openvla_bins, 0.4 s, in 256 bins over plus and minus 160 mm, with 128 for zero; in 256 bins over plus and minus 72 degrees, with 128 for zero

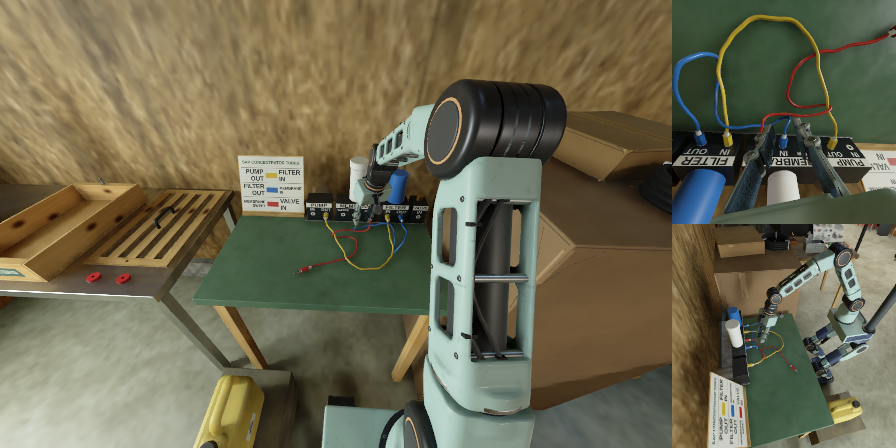R 94 -21 805, -10 53 84, -94 22 -25, 32. Base. Head 3 41. Camera 615, 0 -76 -65

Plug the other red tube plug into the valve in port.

81 153 99 128 85 91 60 128 128 128 128 128
